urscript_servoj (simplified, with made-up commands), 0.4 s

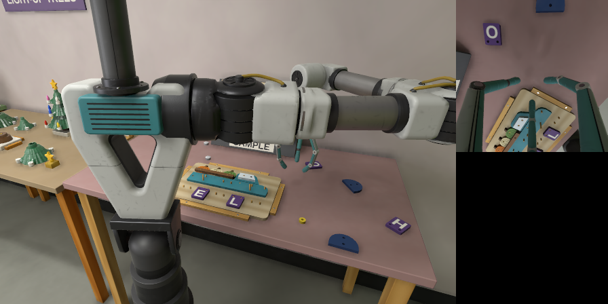R joints 99 95 -94 123 -90 90 46, 345 -396 84, 0 1 -100, -95 31 0, 60, tips 0 -37 199, 32 19 199, -31 18 199. Torso joints 291. Base. Camera -444 -214 546, 88 5 -47, 5 -100 -1
servoj([1.7196, 1.6554, -1.6374, 2.1390, -1.5742, 1.5684, 0.8019])
rq_move(168)
set_thumb([0.000, -0.037, 0.199])
set_index([0.032, 0.019, 0.199])
set_middle([-0.031, 0.018, 0.199])
set_torso([0.291])
set_base([0.000, 0.000, 0.0000])

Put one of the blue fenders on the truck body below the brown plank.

servoj([1.6903, 1.7894, -1.5904, 1.9043, -1.5761, 1.5875, 0.4241])
rq_move(167)
set_torso([0.288])
set_base([0.000, 0.000, -0.0004])
